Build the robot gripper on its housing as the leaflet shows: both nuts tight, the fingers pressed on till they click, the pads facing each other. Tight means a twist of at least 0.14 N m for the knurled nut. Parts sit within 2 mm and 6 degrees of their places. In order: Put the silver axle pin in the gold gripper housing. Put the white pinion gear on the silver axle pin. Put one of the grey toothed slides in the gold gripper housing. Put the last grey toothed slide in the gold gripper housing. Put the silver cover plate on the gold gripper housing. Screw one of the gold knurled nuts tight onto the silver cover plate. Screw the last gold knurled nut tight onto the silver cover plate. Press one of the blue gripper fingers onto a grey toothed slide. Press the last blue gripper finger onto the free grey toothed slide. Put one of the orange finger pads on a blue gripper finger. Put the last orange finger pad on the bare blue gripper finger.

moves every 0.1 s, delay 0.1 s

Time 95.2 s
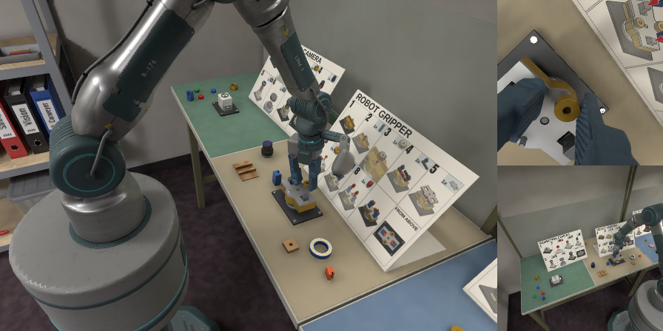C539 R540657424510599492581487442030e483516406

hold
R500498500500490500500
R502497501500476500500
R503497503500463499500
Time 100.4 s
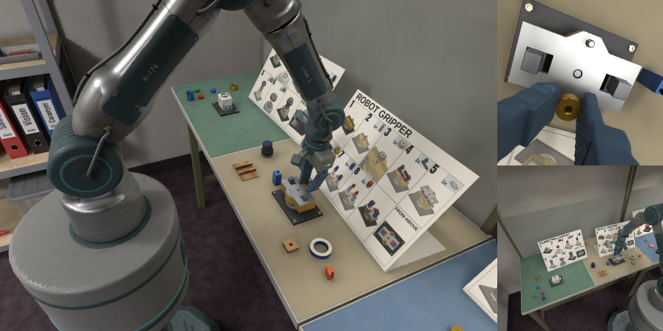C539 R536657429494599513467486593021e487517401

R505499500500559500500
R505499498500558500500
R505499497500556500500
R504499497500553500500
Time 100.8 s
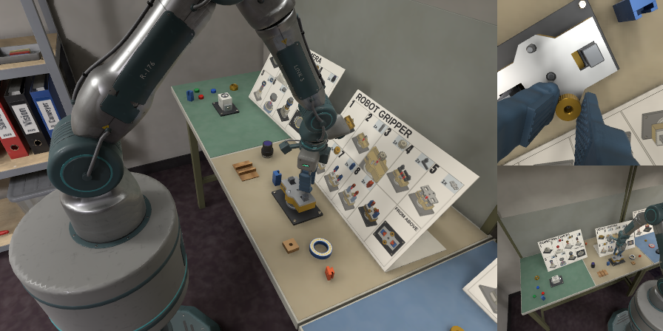C539 R539657428507599511557487581021e484515401

R503499496500550500500
R502499496500549500500
R501499495500550500500
R500499495500551500500
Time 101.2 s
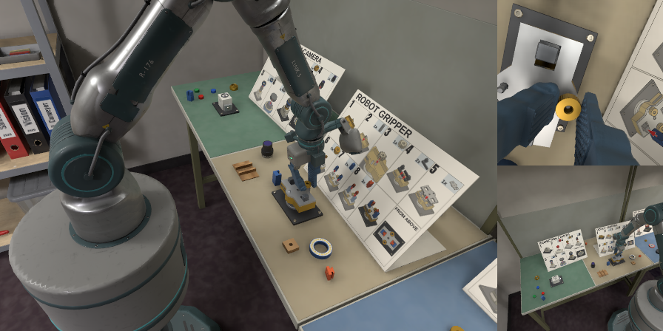C539 R540657427513599503596487523021e483515403

R499499495500551500500
R499499495500549500500
R498499496500543500500
R498499497500532500500
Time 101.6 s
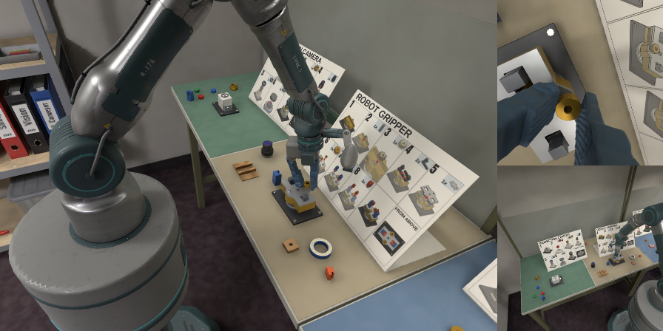C539 R540657425512599495592487462021e483515405

R499499498500517500500
hold
R499499500500501500500
hold
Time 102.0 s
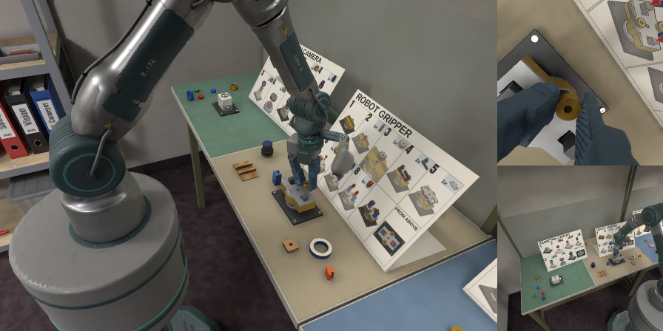C539 R540657424511599492581486443021e483516406

hold
R500499500500500500515
R500499500500500500506
hold
hold
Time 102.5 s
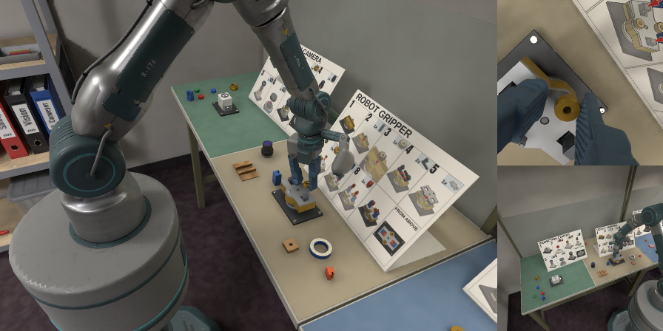C539 R540657424511599492581486443034e483516406

hold
hold
R499499500500496500500
R501499501500483500500
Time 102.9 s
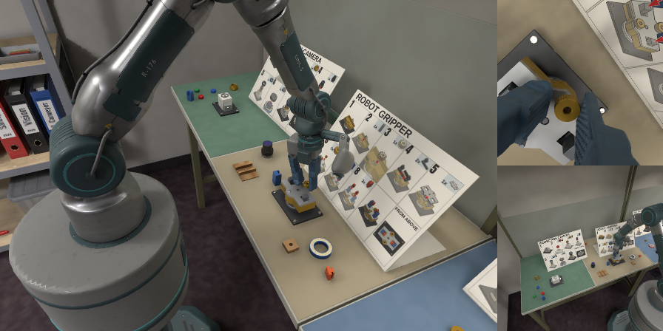C539 R540657424511599492581486443027e483516406

R502499502500469500500
R502499504500457500500
R501498505500451500500
R499498506501449500500
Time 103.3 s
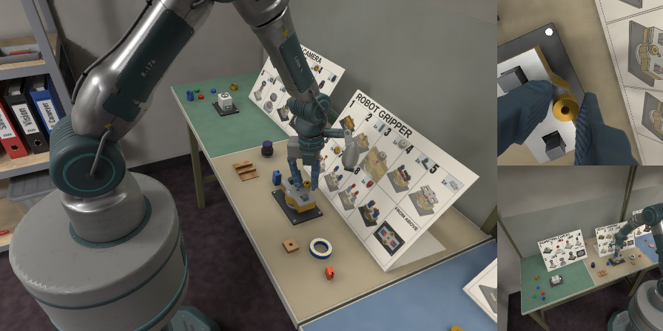C539 R541658425513599497597487479027e483515405

R498499505501450500500
R497499505500450500500
R496499505500450500500
R494499505501450500500
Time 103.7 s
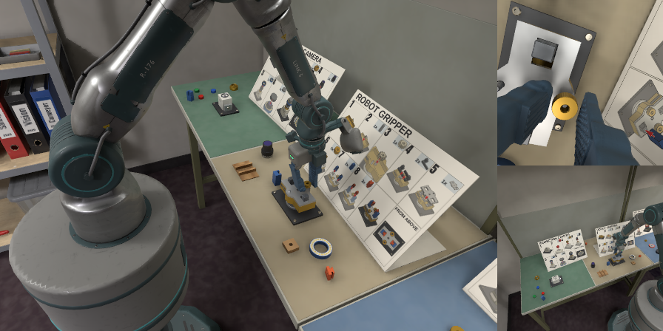C539 R541657428511599506586487549027e484515403

R493499503501447500500
R493499502501444500500
R492499501501442500500
R492499500501441500500
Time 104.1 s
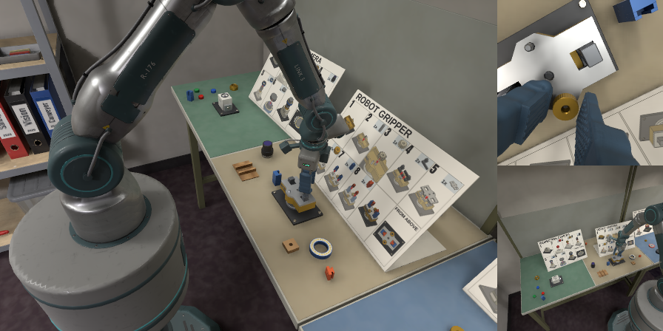C539 R538657429501599513517487598027e486516401

R491499498500441500500
R492499497500441500500
R493499496500440500500
R494499494500440500500
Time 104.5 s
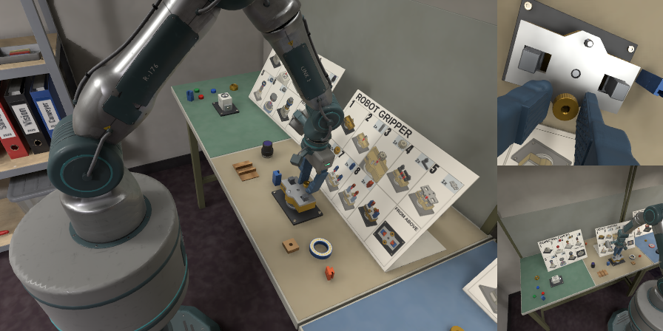C539 R535657429492599511446486583027e487517401

R495498493500441500500
R497499493500441500500
R499499493500441500500
R500499492499441500500
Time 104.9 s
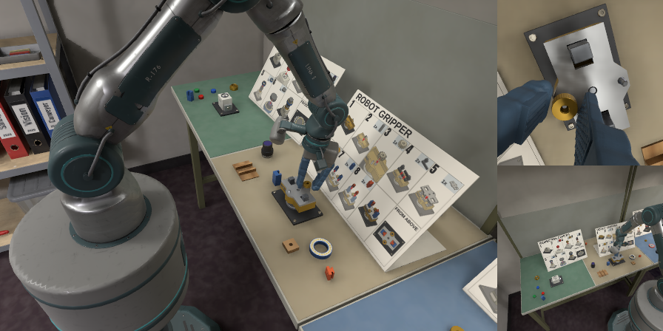C539 R534657426486599502402486512027e488519403

R501499492499441500500
R503499493499441500500
R504499495500441500500
R505499496500441500500
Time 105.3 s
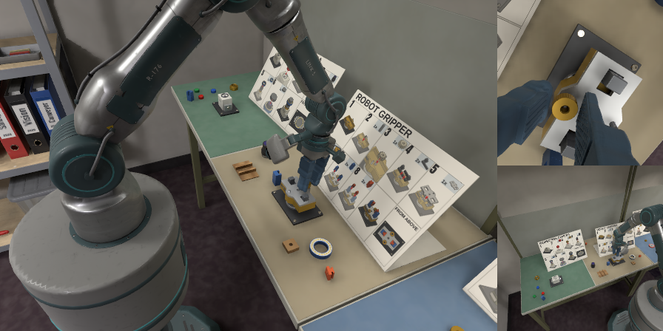C539 R535657423490599490435486425027e487519406

R506499497500441499500
R507498499500443499500
R505498501499452499500
R503498502499463499489
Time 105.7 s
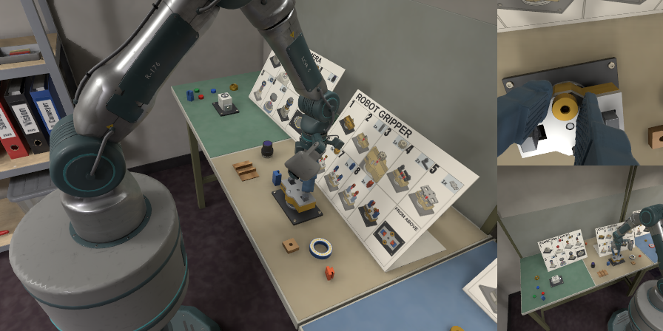C539 R538657422500599487513487402027e485518407

R501499502500480500500
R500499500500493500500
hold
R499499499500503500500
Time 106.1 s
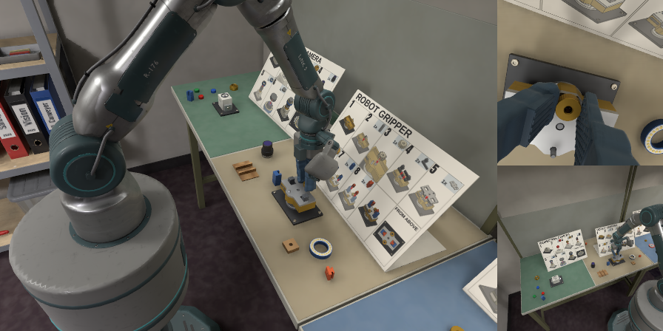C539 R539657423504599487538486409021e484517407

R498499499500515500495
R496499499500530500500
R495499499500545500500
R494499500500554500500
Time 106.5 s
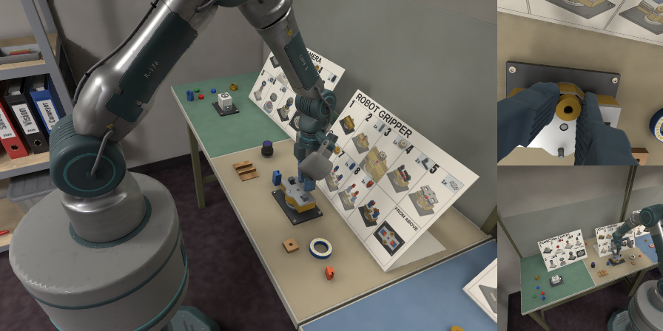C539 R538657423501599486517486402021e485518407

R493499501500558500500
R493499502500559500500
R494499503500559500500
R495499504500559500500
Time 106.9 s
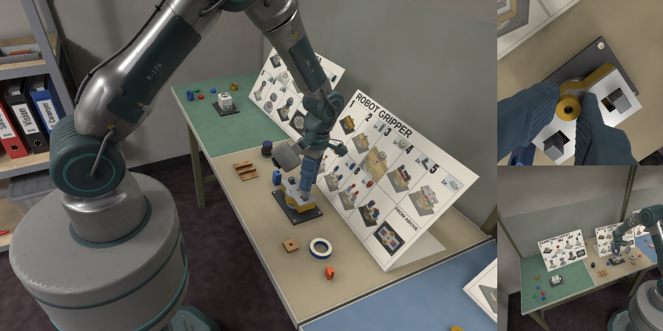C539 R536657424491599489440485421021e487519406

R496499505500560500500
R497499506500560500500
R499499506500559500500
R500499505500559500500
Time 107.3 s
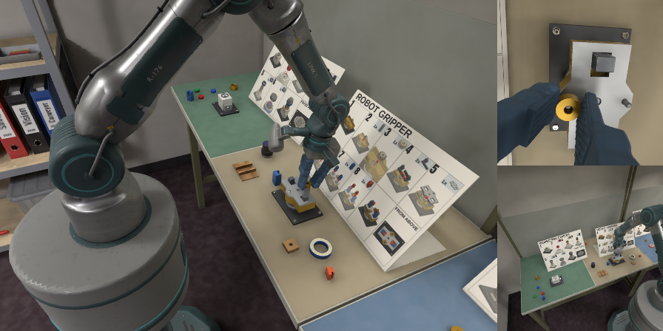C539 R535657426485599499401485495021e488520404

R502499505500559500500
R503499505500559500500
R504499504500559500500
R504499503500559499500
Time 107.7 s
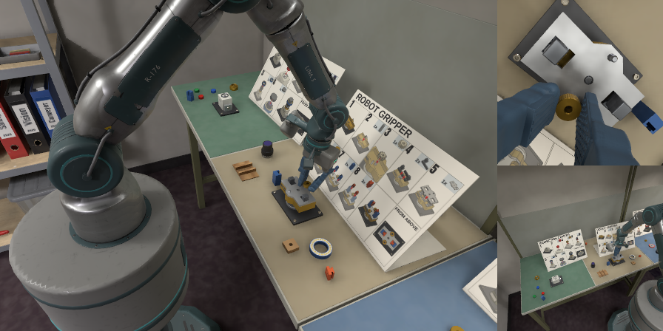C539 R535657428489599510432486572021e488518401

R505499501500559499500
R505499500500559500500
R505499499500558500500
R505499498500557500500
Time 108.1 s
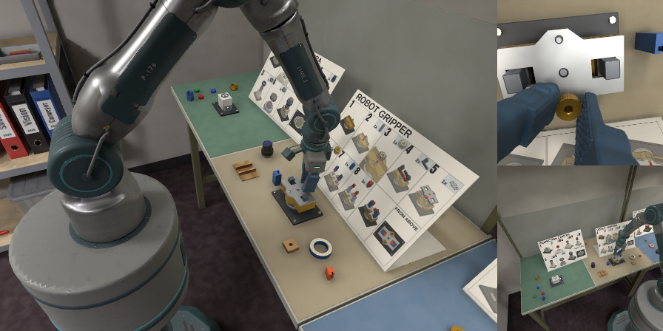C539 R538657429500599514511486598021e486516401

R504499497500554500500
R503499496500551500500
R502499496500550500500
R502499496500550500500
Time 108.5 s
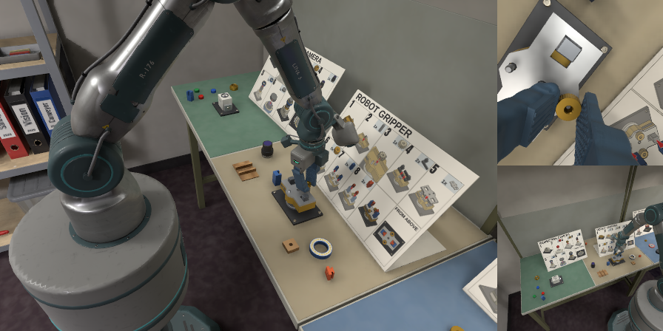C539 R540658428510599508578487561021e484515402

R501499495500550500500
R500499495500550500500
R499499495500551500500
R498499496500546500500
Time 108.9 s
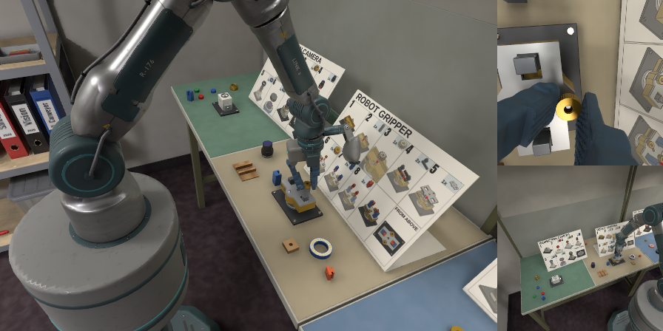C539 R540658426513599499599487494021e483515404

R498499497500538500500
R499499498500523500500
R499499499500509500500
hold
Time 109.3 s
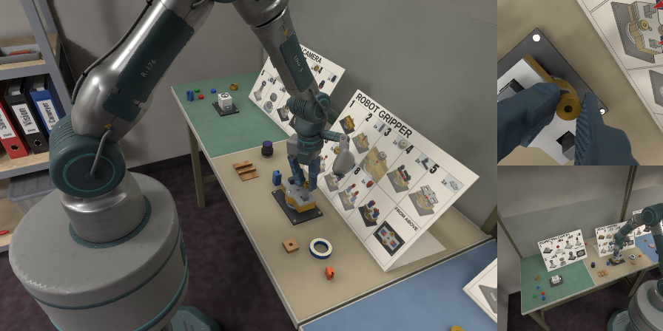C539 R540658424511599492582487444021e483516406

hold
R500499500500500500515
R500499500500500500506
hold
hold
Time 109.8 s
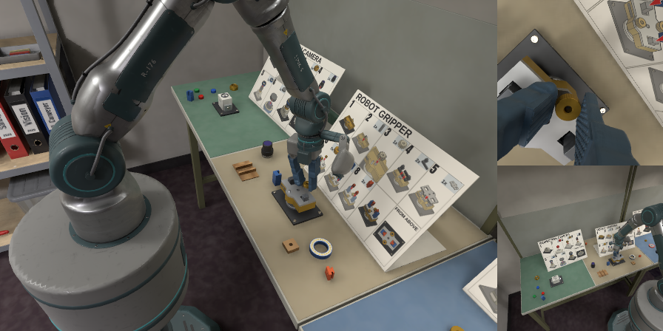C539 R540658424511599492581487443029e483516406

R499499500500495500500
R501498501500481500500
R503498502500467500500
R502499504500457500500
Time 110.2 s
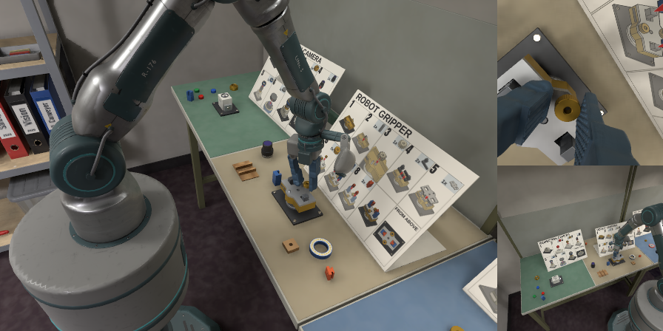C539 R540658424511599493587487453027e483516406

R500499505500451500500
R499499506500449499500
R498499505501450499500
R496499505501450500500
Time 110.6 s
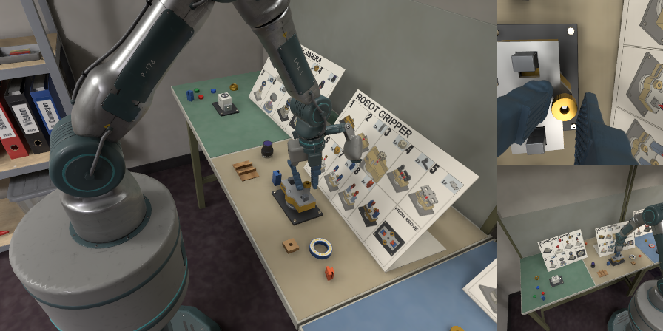C539 R541658427513599502598487518027e483515404

R496498505501450500500
R495499505500449500500
R493499503500447500500
R492499502500444500500
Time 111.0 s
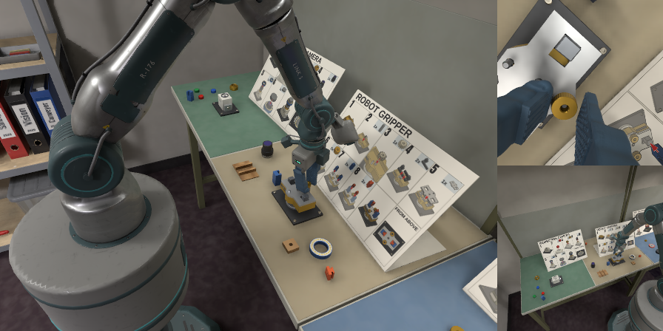C539 R540658429507599511553487584027e485516402

R492498501501442500500
R492499500501441500500
R492499498500441500500
R492499497500441501500
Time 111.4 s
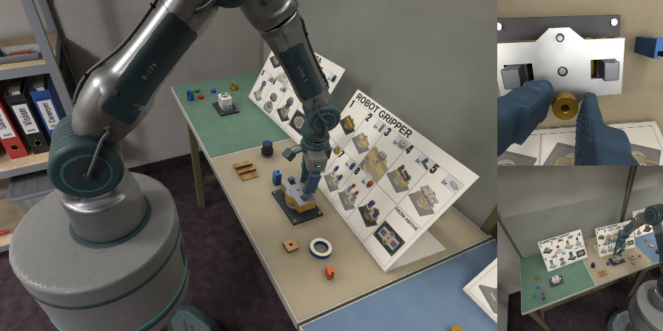C539 R537658429496599513473486595027e487517401

R493499495500440501500
R494499494500440500500
R495499493500441500500
R496499493500441500500
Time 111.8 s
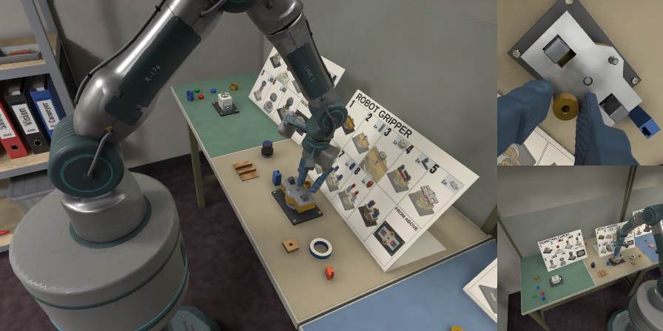C539 R534658428488599507415486550027e488518402

R499499492500441500500
R500499492500441500500
R502499492499441500500
R503499494499441500500
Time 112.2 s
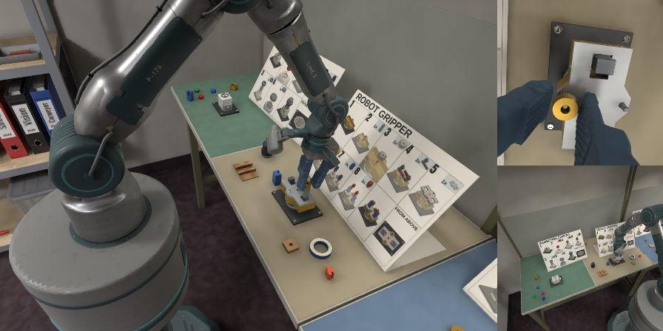C539 R534658425486599496407486467027e488519404

R504499495500441500500
R505499496500441500500
R507499497500441499500
R507498499500443499500
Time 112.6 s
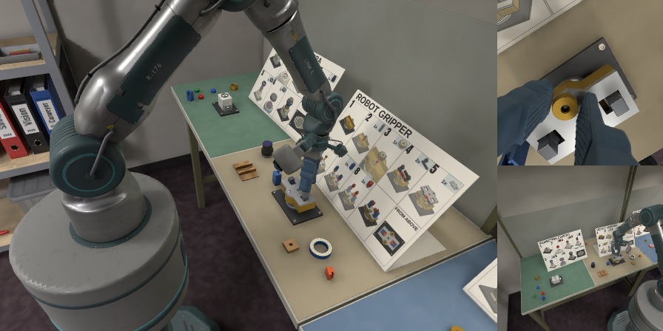C539 R536658422493599488465486408027e487519406

R505498501500453499500
R502498502500465499489
R501499502500481499500
hold
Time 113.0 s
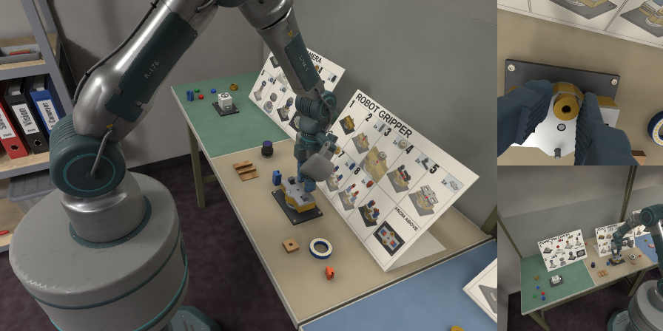C539 R539658423503599487532487406025e485517407

hold
R499499499500504500500
R498499499500517500500
R496499499500531500500
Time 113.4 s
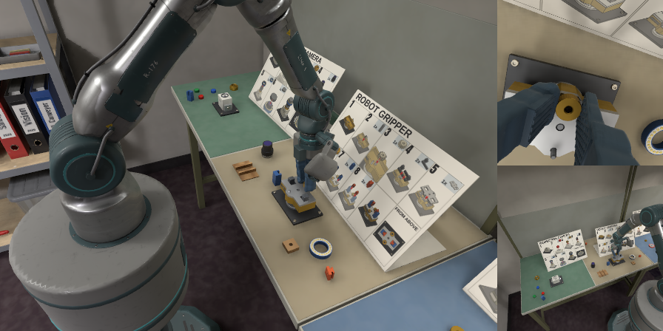C539 R538658423504599487534486407021e485517407

R495499499500545500500
R494499500500555500500
R493499501500559500500
R494499502500559500500
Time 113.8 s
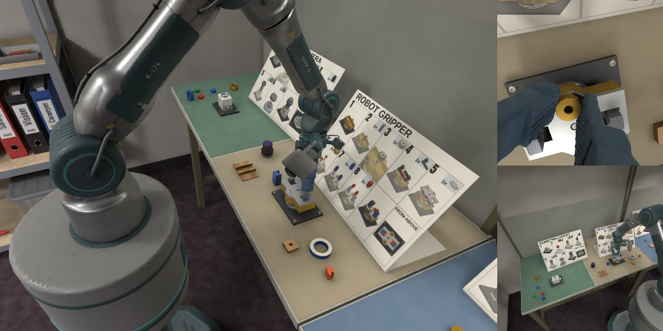C539 R537658423496599486477486404021e486519407

R494499503500559500500
R495499504500559500500
R496499505500560501500
R498499505501560500500
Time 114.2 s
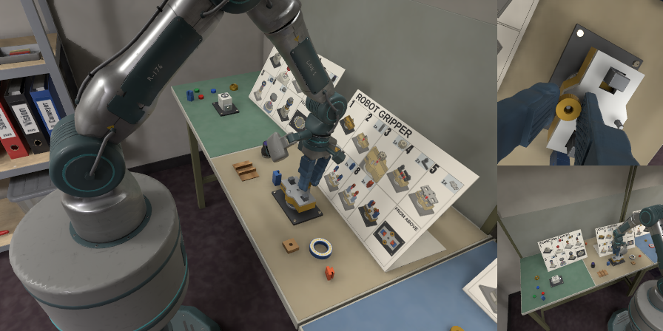C539 R535658425487599493412486455021e488520405

R499499506500559500500
R500499505500559500500
R502499505500559500500
R503499504500559500500
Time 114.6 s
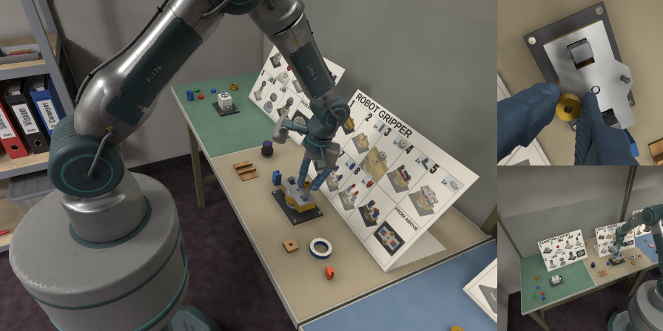C539 R535658427486599505409485539021e488519403

R504499504500559500500
R504499503500560500500
R505499501500560500500
R505499500500559500500
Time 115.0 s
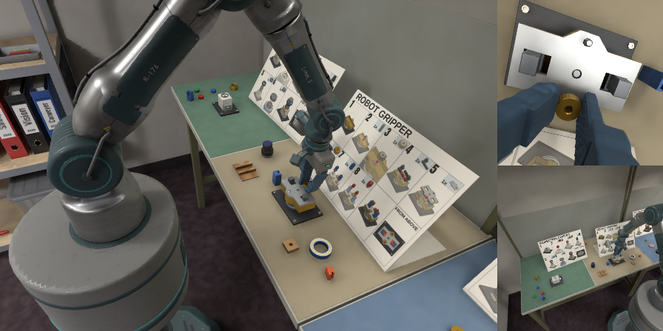C539 R537658429495599513471486595021e487517401

R505499499500558499500
R505499498500556499500
R504499497500553500500
R503499496500551500500
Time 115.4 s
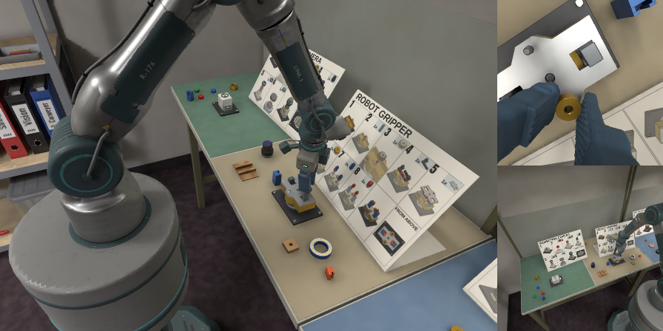C539 R539658428507599512552487585021e485515401

R502499496500550500500
R501499495500550500500
R501499495500550500500
R500499495500551500500
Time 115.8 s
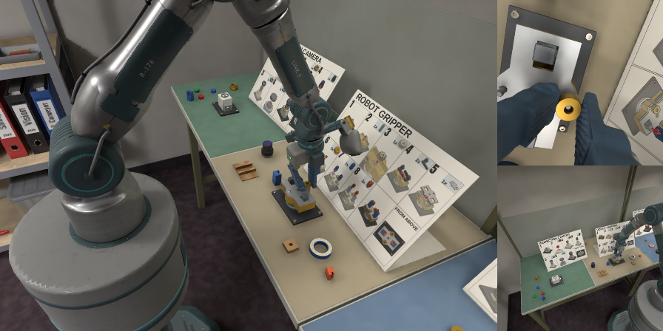C539 R540658427513599504595487528021e483515403

R499499495500550500500
R498499496500545500500
R498499497500536500500
R499499498500522500500
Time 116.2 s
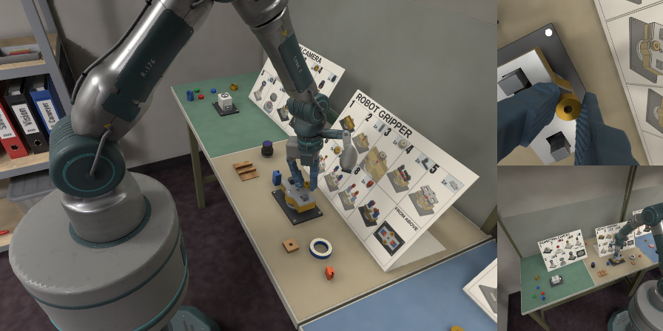C539 R540658425512599494591487460021e483516406

R499499499
hold
hold
R500499500500500500514
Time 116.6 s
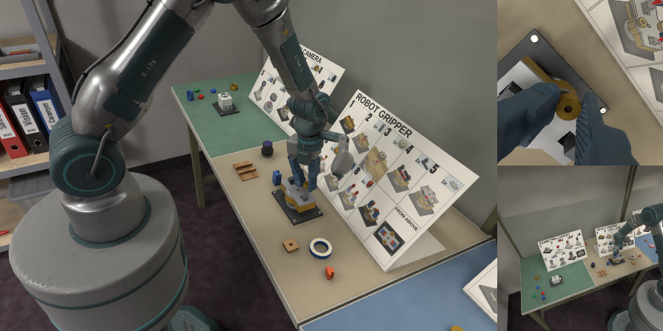C539 R540658424511599492581486443021e483516406

R500499500500500500506
hold
hold
R499499500500493500500
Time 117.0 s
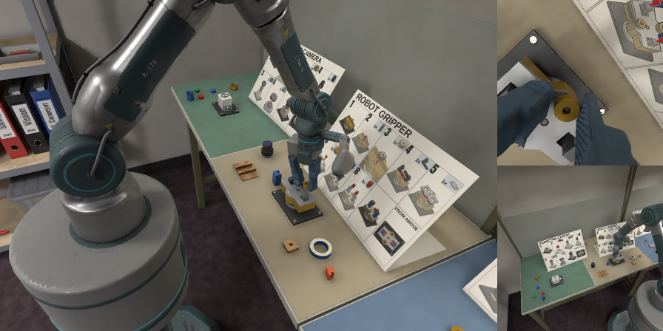C539 R540658424511599492581486443027e484516406

R501499501500480500500
R503499502501466500500
R502498504501455500500
R500498505500450500500
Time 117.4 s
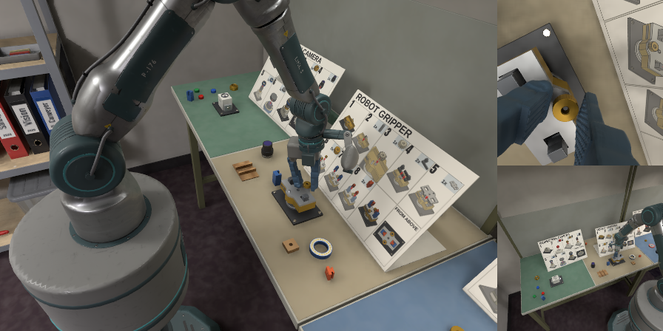C539 R541658425512599496596487475027e484516405

R498499506500449499500
R498499506501449500500
R497499505501450500500
R496499505500450500500
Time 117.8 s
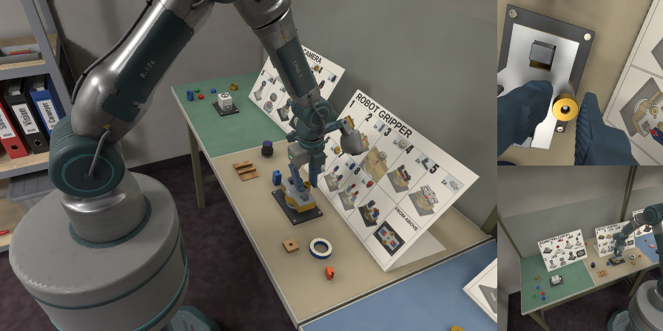C539 R541658428511599506588487546027e484515403

R494499504500448500500
R493499503501446500500
R492499502501443500500
R492498501501441500500
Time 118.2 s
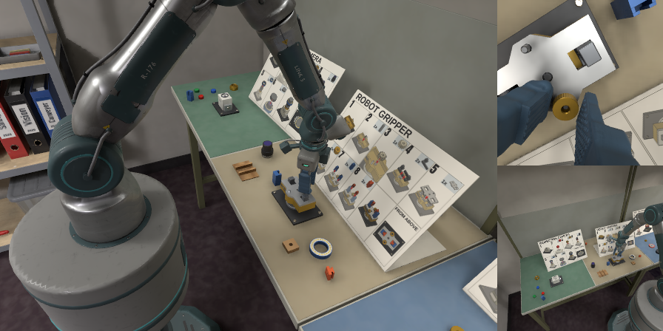C539 R539658429503599513532487594027e485516402

R492498500501440500500
R492499498500440500500
R492500496500440500500
R492499495500440500500
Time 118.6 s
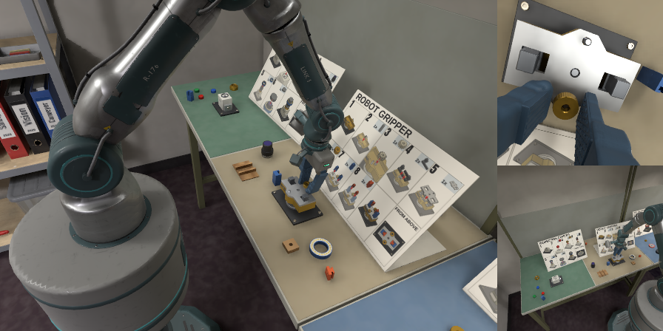C539 R536658429492599512449486585027e487517401

R494499494500440500500
R496499493500440500500
R497499492500440501500
R499499492500440500500
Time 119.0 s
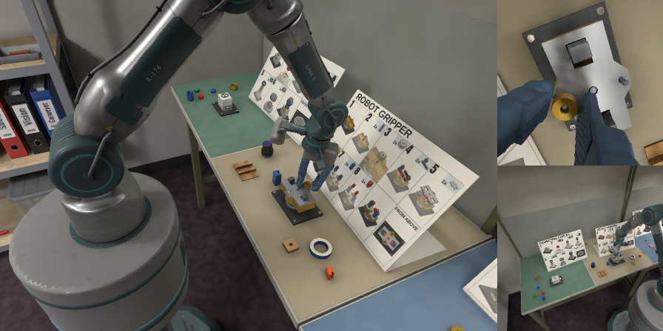C539 R534658427486599502402486514027e488519403

R501499493499443500500
R502499495499453500500
R502499498499466500473
R501499499500483500500
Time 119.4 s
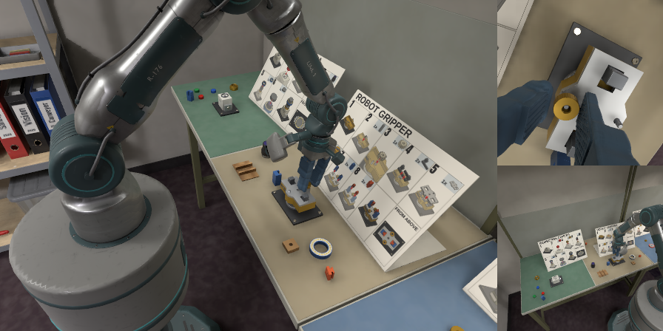C539 R535658424487599492419485443027e488520405

hold
hold
R499498499
hold
R499498499500504499500
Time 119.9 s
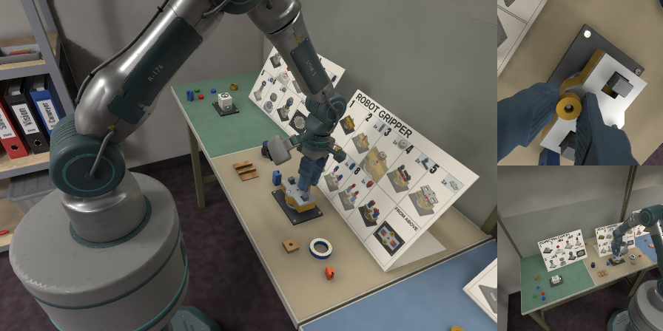C539 R535658424488599491425485436021e488520406

R498499501500517499500
R498499503500533500500
R498499504500547500500
R498500505500556500500
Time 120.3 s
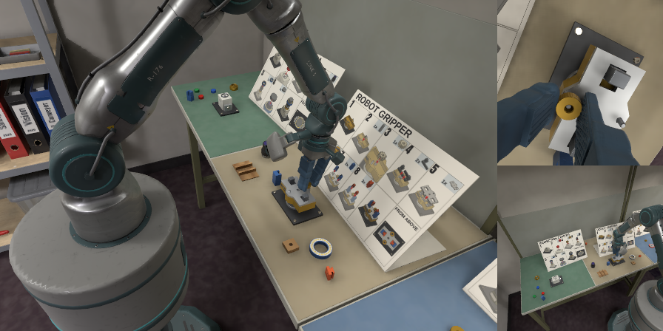C539 R535658425487599494411485456021e488520405

R500500505500560500500
R501500505500561500500
R502499505500560500500
R503499504500560500500
